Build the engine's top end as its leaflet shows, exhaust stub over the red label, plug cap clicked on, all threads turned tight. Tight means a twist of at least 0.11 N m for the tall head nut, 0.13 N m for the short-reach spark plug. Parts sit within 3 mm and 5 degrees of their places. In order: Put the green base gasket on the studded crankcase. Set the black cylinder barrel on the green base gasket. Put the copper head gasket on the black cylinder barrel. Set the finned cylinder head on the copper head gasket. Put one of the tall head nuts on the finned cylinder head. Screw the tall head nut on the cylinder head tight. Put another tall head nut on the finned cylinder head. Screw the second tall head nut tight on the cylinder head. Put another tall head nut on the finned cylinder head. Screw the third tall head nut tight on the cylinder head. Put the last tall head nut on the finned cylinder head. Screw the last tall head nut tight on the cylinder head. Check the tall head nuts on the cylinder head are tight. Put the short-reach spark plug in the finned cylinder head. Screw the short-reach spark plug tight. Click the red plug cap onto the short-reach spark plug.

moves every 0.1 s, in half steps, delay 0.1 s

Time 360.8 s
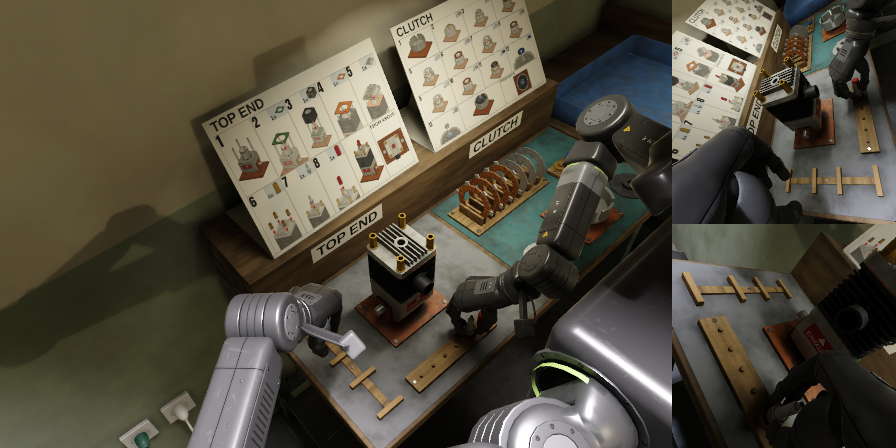C546 R541722386500600500407500537017t515529625i524561627m506563625r490540566l478539560e608650440 L477673355500600500463500407013t515473624i515433625m507456574r490460566l478461559e457623257

R502500501t501506498i499495498m500498499
Rt501514496i498492497m500496498r500500498l500500498
Rt502522494i498489497m500494497r500500497l501500497
R503492500t502518495i498491497m500494497
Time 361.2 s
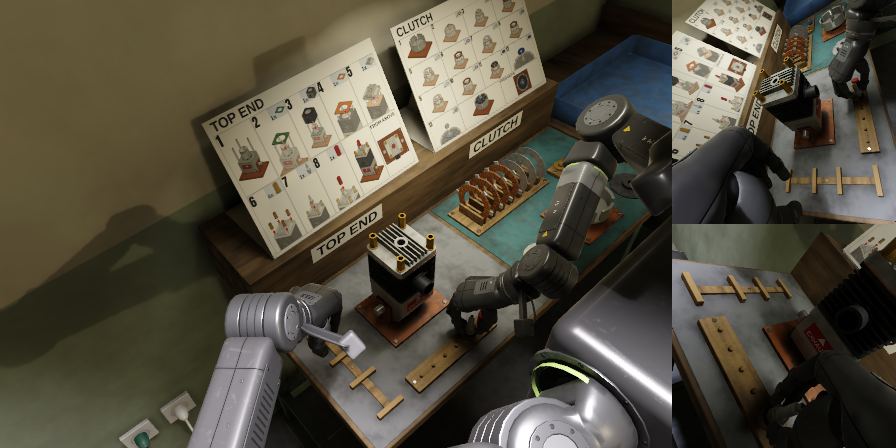C546 R541722386500600500407500537015t515530625i524559626m506561625r491540565l478539559e608650440 L477673355500600500463500407013t515473624i515433625m507456574r490460566l478461559e457623257

R502484501r500500497l501501497
R500470503499498494500i498490497m499493497r499500497
R499458504495494483500l500500498
R499442502491482470500t503517495r500500497l500500498
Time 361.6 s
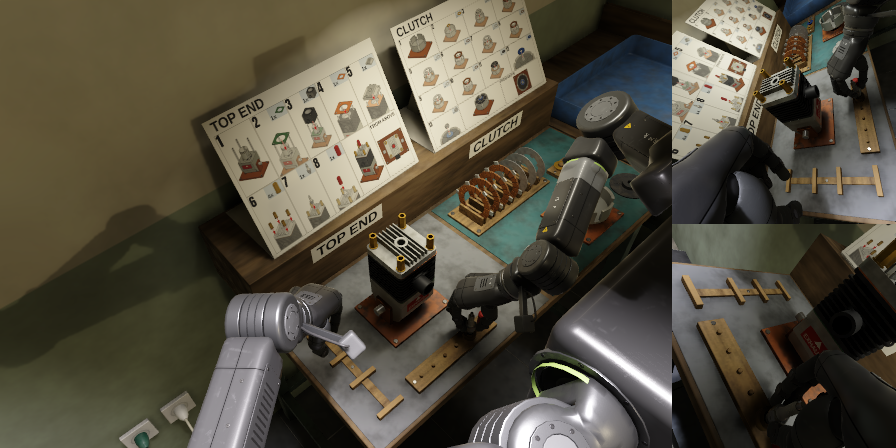C546 R541718387502600500407502537014t514531625i524559626m506562625r490540561l479540555e608648440 L477673355500600500463500407013t515473624i515433625m507456574r490460566l478461559e457623257

R498428499488464457500t503519494i498489496m500492496l500500498
R498414496490448451500t503521493i498488496m500490496r500501497l500501498
R502396491493428454500l500501498e464378494
R507384485500410462500t504521493r500501498l500501498e472404491
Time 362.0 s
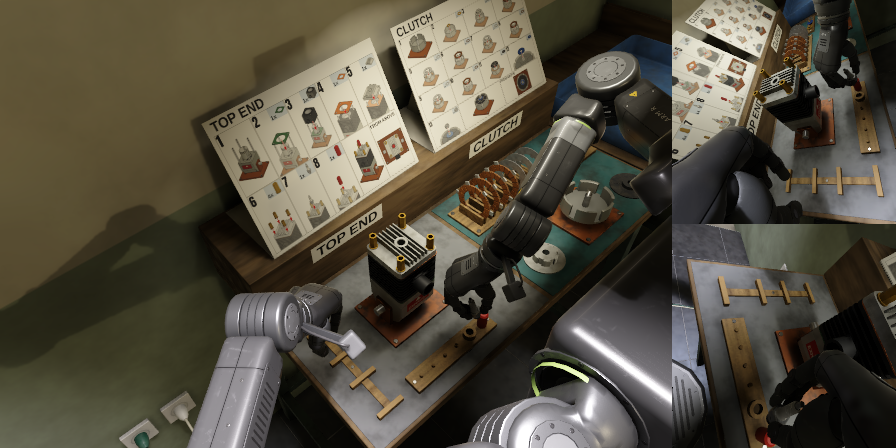C546 R542705386529596498405529512013t514531624i524558626m506561625r490541558l479540553e602630442 L477673355500600500463500407013t515473624i515433625m507456574r490460566l478461559e457623257

R508382486501396476500r500501498
R507388491503390487500
R497394500498388496500
R486400512495388503500r499501499
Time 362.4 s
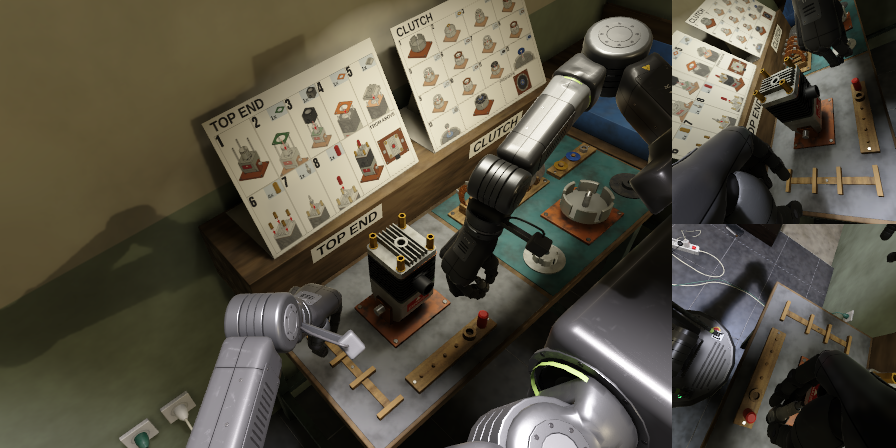C546 R543683385537590523423543454013t514531625i524558626m506561625r490542556l478541551e599613440 L477673355500600500463500407013t515473624i515433625m507456574r490460566l478461559e457622257

R466416527489388507500
R450432542484388508500
R435454553478390506500
R423468562472392503500
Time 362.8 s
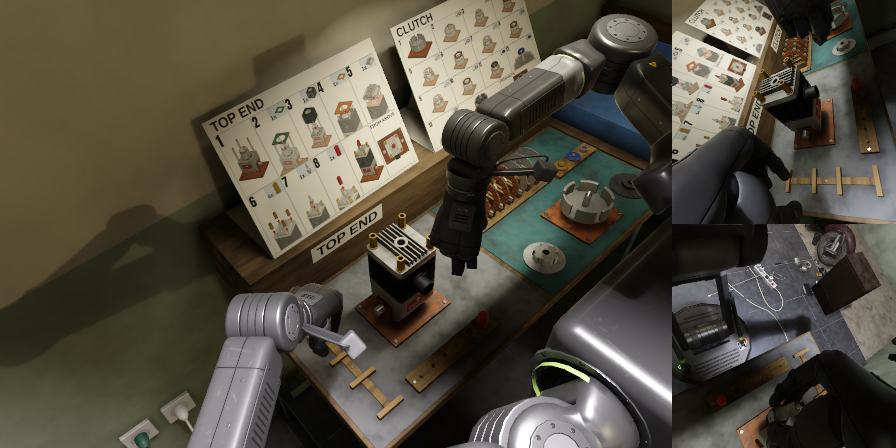C546 R535668391511594534472535411013t514531625i524558626m506561625r490542556l478541551e598612439 L477673355500600500463500407013t515473624i515433625m507456574r490460566l478461559e457622257

R419480564470398499500e422534477
R419484564468406495500e404518463
R422494561471418492500e394514450
R431512555471428488500e388516438
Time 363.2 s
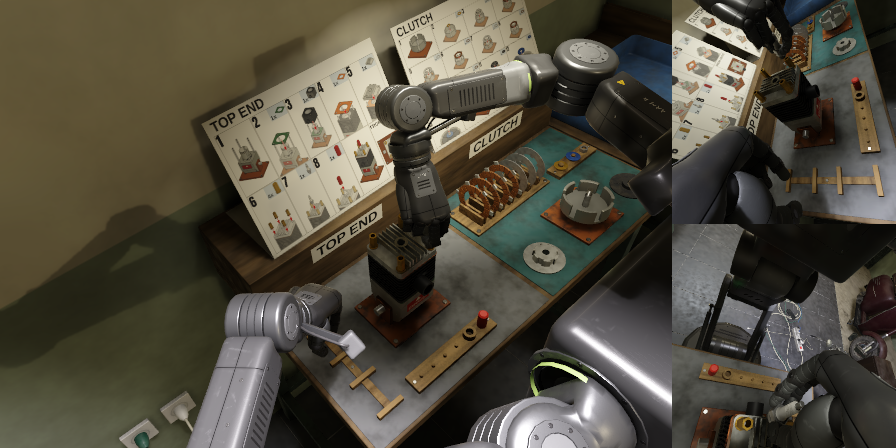C546 R519664402496599515534515407013t514531625i524558626m506561625r490542556l478541551e585619436 L477673355500600500463500407013t515473624i515433625m507456574r490460566l478461559e457623257

R448530541477444487500e400522437
R473536525486468492500e439516458
R493530509e474514482
R505518504
